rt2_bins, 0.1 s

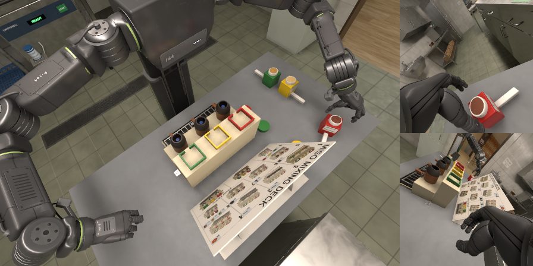R 448 -449 201, 0 0 -100, 34 94 0, 22, tips 13 22 104, 20 57 105, 6 56 105, -9 34 55, -18 33 50. L 605 331 116, 0 -1 -100, -92 -40 1, 75, tips 13 5 104, 20 -83 105, 5 -83 105, -8 -34 56, -18 -33 50. Base. Camera 626 -273 750, -43 22 -88, 62 78 -10

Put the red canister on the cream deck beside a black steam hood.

0 128 128 128 128 128 128 186 128 128 128 128 128 128 128 128 128 128 128 128 128 128 128 128 128 128 128 128 128 18 128 128 128 128 128 128 128 128 128 128 128 128 128 128 128 128 128 128
